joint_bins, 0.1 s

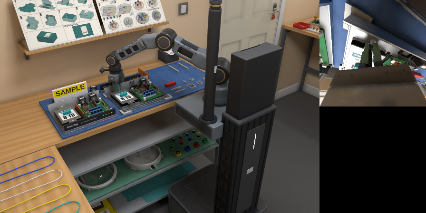R joints -38 56 63 0 61 2, 521 366 920, -1 0 -100, 60 -80 0, 7. Torso joints 536. Base. Camera -1029 1065 1810, 72 -46 -52, -55 -83 -2

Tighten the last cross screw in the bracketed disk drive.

128 128 129 127 127 158 0 128 128 128 128
